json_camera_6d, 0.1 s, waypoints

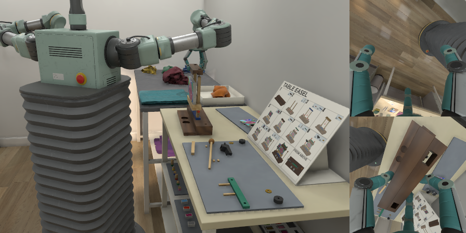R 114 -247 1523, -3 94 33, 100 0 9, 54, tips 0 -41 147, 25 20 145, -25 20 145. L -615 -270 1611, -2 95 33, 94 13 -30, 142, tips 0 82 146, 72 -41 146, -72 -41 146. Base. Camera 571, 2 -94 -33
{"right": {"position": [0.114, -0.247, 1.523], "rotation": [-0.089, -0.329, 0.940, 0.996, 0.001, 0.094], "gripper": 0.054, "thumb": [0.000, -0.041, 0.147], "index": [0.025, 0.020, 0.145], "middle": [-0.025, 0.020, 0.145]}, "left": {"position": [-0.615, -0.270, 1.611], "rotation": [0.327, -0.301, 0.896, 0.945, 0.125, -0.303], "gripper": 0.142, "thumb": [0.000, 0.082, 0.146], "index": [0.072, -0.041, 0.146], "middle": [-0.072, -0.041, 0.146]}, "base": [0.000, 0.000, 0.000]}

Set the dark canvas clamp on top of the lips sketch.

{"right": {"position": [0.114, -0.230, 1.530], "rotation": [-0.089, -0.330, 0.940, 0.995, 0.005, 0.096], "gripper": 0.040, "thumb": [0.000, -0.027, 0.144], "index": [0.018, 0.011, 0.142], "middle": [-0.019, 0.011, 0.142]}, "left": {"position": [-0.613, -0.270, 1.610], "rotation": [0.320, -0.304, 0.898, 0.947, 0.120, -0.297], "gripper": 0.142, "thumb": [0.000, 0.083, 0.147], "index": [0.072, -0.042, 0.146], "middle": [-0.072, -0.041, 0.146]}, "base": [0.000, 0.000, 0.000]}
